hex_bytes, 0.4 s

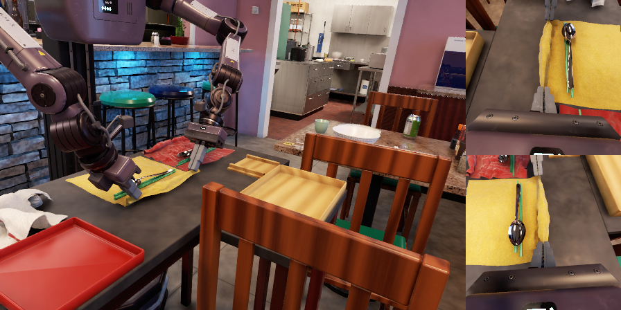R -196 346 687, 34 80 50, 86 -5 -52, 2. L -83 346 875, -27 80 -54, -86 5 51, 2. Base. Camera 379, 3 33 94, 100 -8 0

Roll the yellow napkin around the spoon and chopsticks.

86075178E6A57656F7F988668BB788975765902F98800800800
